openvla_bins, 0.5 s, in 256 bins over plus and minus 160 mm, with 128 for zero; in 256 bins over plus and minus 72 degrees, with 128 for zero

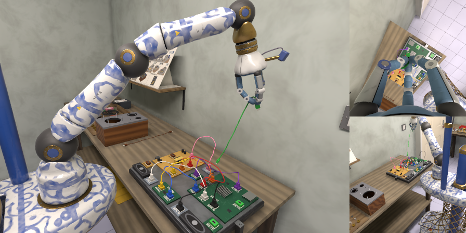R 255 -54 622, 30 89 33, -77 43 -47, 1, tips 0 -7 146, 8 6 147, -6 5 146. Base. Camera 588, 2 -94 -33

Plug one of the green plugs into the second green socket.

170 172 122 134 147 128 0 128 128 128 128 128 128 128 128 128 128 128 128
